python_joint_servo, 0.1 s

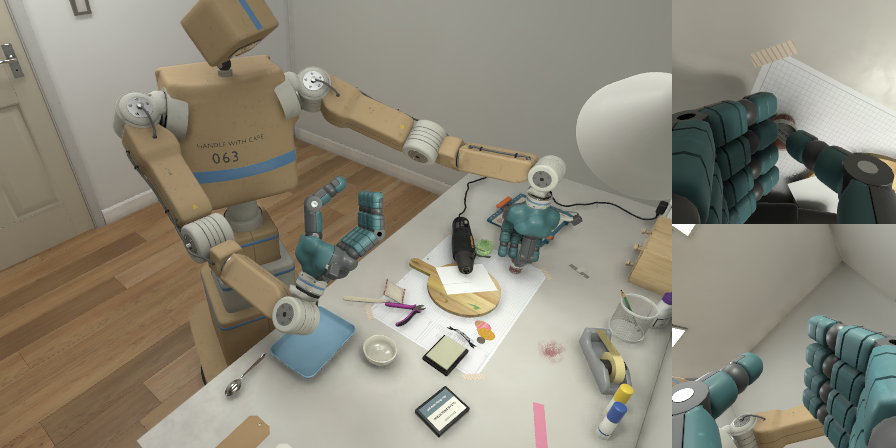R joints 54 -5 45 139 -93 52, 562 108 1130, -30 62 73, 42 77 -48, 43, tips 0 -36 180, 43 33 184, 14 33 184, -14 33 184, -43 33 184. L joints 53 50 35 36 -97 115, 598 624 806, -1 0 -100, 77 -64 0, 7, tips 0 16 177, 43 -17 182, 14 -17 182, -14 -17 182, -43 -17 182. Torso joints 418. Camera 1215 -251 1605, -72 36 -59, 44 90 0
right.servo_j([0.942, -0.090, 0.794, 2.434, -1.622, 0.906])
right.gripper.move(0.043)
right.move_thumb(0.000, -0.036, 0.180)
right.move_index(0.043, 0.033, 0.184)
right.move_middle(0.014, 0.033, 0.184)
right.move_ring(-0.014, 0.033, 0.184)
right.move_little(-0.043, 0.033, 0.184)
left.servo_j([0.925, 0.870, 0.603, 0.621, -1.690, 2.011])
left.gripper.move(0.007)
left.move_thumb(0.000, 0.016, 0.177)
left.move_index(0.043, -0.017, 0.182)
left.move_middle(0.014, -0.017, 0.182)
left.move_ring(-0.014, -0.017, 0.182)
left.move_little(-0.043, -0.017, 0.182)
torso.move(0.418)

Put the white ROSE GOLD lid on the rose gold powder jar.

left.servo_j([0.903, 0.874, 0.632, 0.641, -1.692, 1.802])
left.gripper.move(0.000)
left.move_thumb(0.000, -0.003, 0.168)
left.move_index(0.043, -0.009, 0.179)
left.move_middle(0.014, -0.009, 0.179)
left.move_ring(-0.014, -0.009, 0.179)
left.move_little(-0.043, -0.009, 0.179)
